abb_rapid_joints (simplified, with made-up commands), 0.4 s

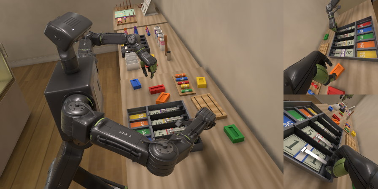R joints 73 35 -86 83 105 -56 -52, 494 -77 41, 0 0 -100, 1 100 0, 4, tips 15 33 124, 16 59 126, 7 45 63, -10 43 56, -22 41 51. L joints 61 97 -60 122 112 -56 -32, 354 338 182, 0 -1 -100, -63 78 0, 14, tips 15 -26 124, 16 -68 125, 6 -43 74, -10 -41 66, -21 -39 60. Torso joints 453. Base. Camera 249 -911 847, 3 85 -53, 99 -12 -12
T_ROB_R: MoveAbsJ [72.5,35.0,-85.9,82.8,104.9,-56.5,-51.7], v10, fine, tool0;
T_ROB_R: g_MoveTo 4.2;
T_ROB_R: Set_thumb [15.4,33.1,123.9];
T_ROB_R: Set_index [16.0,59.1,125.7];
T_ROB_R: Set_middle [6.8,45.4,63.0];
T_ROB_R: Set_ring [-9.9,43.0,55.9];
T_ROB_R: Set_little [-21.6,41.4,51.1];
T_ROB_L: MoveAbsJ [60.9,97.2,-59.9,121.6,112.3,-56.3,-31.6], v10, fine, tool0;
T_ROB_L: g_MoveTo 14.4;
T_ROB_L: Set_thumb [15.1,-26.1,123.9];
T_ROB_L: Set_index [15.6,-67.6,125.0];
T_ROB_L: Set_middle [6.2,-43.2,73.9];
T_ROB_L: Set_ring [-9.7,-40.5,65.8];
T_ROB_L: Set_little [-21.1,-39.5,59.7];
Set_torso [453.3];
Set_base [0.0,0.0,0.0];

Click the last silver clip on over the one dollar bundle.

T_ROB_R: MoveAbsJ [71.3,34.6,-86.0,81.8,104.3,-55.6,-52.1], v30, fine, tool0;
T_ROB_R: g_MoveTo 0.0;
T_ROB_R: Set_thumb [20.3,67.1,107.2];
T_ROB_R: Set_index [22.7,24.0,106.6];
T_ROB_R: Set_middle [6.8,45.5,63.1];
T_ROB_R: Set_ring [-10.1,43.3,55.7];
T_ROB_R: Set_little [-21.3,41.4,51.1];
T_ROB_L: MoveAbsJ [60.9,97.0,-59.9,121.4,112.2,-56.4,-31.5], v10, fine, tool0;
T_ROB_L: g_MoveTo 14.6;
T_ROB_L: Set_thumb [15.1,-25.9,123.9];
T_ROB_L: Set_index [15.5,-67.4,125.0];
T_ROB_L: Set_middle [5.8,-43.9,74.0];
T_ROB_L: Set_little [-20.9,-39.5,59.8];
Set_base [0.1,-0.1,0.0];
